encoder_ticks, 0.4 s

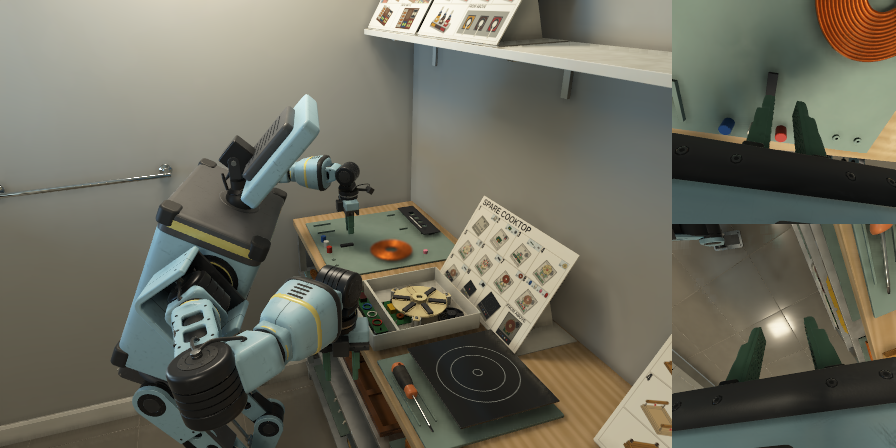R joints 150 73 -113 134 -76 89 -33, 352 -309 151, -1 1 -100, 100 5 -1, 44. L joints 134 96 -106 113 89 -92 31, 361 522 85, 1 0 -100, 24 -97 0, 22. Torso joints 411. Base. Camera 395 -1115 855, -5 91 -42, 100 3 -4
3757,2877,757,3576,1183,3066,1670,44,3571,3142,839,3338,3058,1006,2403,22,411,0,0,2048

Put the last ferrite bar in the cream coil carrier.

3760,2877,759,3577,1186,3069,1670,44,3590,3162,776,3326,3028,1044,2408,22,410,0,0,2048
